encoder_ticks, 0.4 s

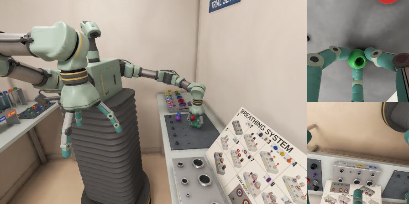R joints 5 121 3 110 -91 105 76, 330 -463 336, 0 0 -100, 0 100 0, 142, tips 0 -82 147, 71 41 147, -71 41 147. L joints 74 26 -82 71 -136 103 82, 592 179 23, 0 0 -100, 35 94 0, 25, tips 0 20 146, 18 -11 146, -18 -11 146. Torso joints 364. Base. Camera 635 -763 583, -31 87 -39, 95 31 -5
2104,3428,2082,3303,1015,3240,2910,142,0,-82,147,71,41,147,-71,41,147,2885,2347,1115,2854,496,3220,2977,25,0,20,146,18,-11,146,-18,-11,146,364,0,0,2048

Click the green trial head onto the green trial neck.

2105,3428,2082,3303,1014,3240,2910,142,0,-82,147,71,41,147,-71,41,147,2885,2347,1115,2854,496,3220,2977,30,0,23,147,21,-12,146,-20,-12,147,363,0,0,2048
